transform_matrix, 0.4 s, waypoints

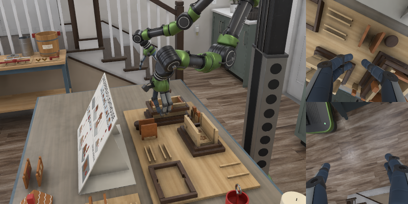R 569 -398 -15, 0 0 -100, 100 0 0, 126, tips 0 -75 146, 12 74 147, -12 74 147. L 528 564 130, -3 13 -99, 53 -84 -13, 20, tips 0 19 145, 12 -18 146, -12 -18 146. Base. Camera 565 1639 699, 0 -90 -44, -100 2 -4
right matrix: 0.000 1.000 -0.003 0.569 1.000 0.000 -0.002 -0.398 -0.002 -0.003 -1.000 -0.015; gripper: 0.126; thumb: 0.000 -0.075 0.146; index: 0.012 0.074 0.147; middle: -0.012 0.074 0.147
left matrix: 0.847 0.531 -0.033 0.528 0.530 -0.838 0.133 0.564 0.043 -0.130 -0.991 0.130; gripper: 0.020; thumb: 0.000 0.019 0.145; index: 0.012 -0.018 0.146; middle: -0.012 -0.018 0.146
base: 0.000 0.000 0.000

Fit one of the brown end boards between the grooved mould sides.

right matrix: 0.000 1.000 -0.003 0.569 1.000 0.000 -0.001 -0.398 -0.001 -0.003 -1.000 -0.015
left matrix: 0.977 0.210 -0.022 0.592 0.212 -0.971 0.111 0.545 0.002 -0.113 -0.994 0.115
